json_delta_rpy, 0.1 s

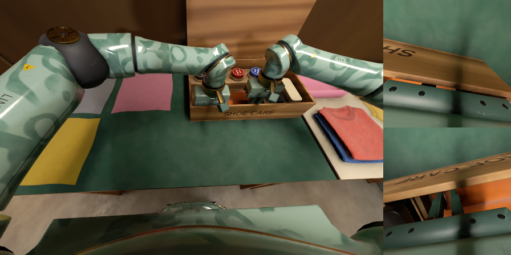R 532 -267 788, -2 -1 -100, 0 100 -1, 14. L 507 -83 785, -1 0 -100, 0 100 0, 30. Base. Head -3 60. Camera 206 -3 1198, 50 -2 -87, -5 -100 0

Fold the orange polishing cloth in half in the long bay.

{"right": {"position": {"x": -0.4, "y": 0.9, "z": -0.7}, "rotation": {"roll": 0.0, "pitch": 0.1, "yaw": 0.0}, "grip": 0.07}}
